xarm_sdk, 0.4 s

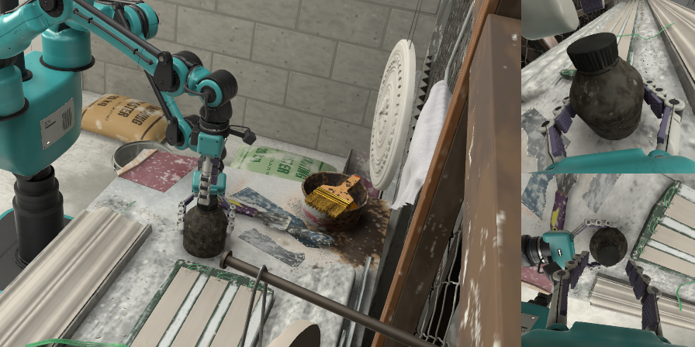R 716 -326 176, 0 0 -100, 14 -99 0, 72. L 721 -338 56, 30 -89 -34, -95 -32 0, 98. Camera 1082 -1419 994, -18 81 -55, 95 30 12
right.set_servo_cartesian([716.5, -326.5, 175.6, -179.8, 0.2, 8.1])
right.set_gripper_position(527)
left.set_servo_cartesian([721.0, -337.6, 55.9, -179.4, -69.9, -71.9])
left.set_gripper_position(721)

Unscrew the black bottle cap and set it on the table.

right.set_servo_cartesian([716.8, -326.8, 174.5, -179.8, 0.2, 7.7])
left.set_servo_cartesian([721.1, -337.6, 55.6, -179.5, -69.9, -71.9])
left.set_gripper_position(645)
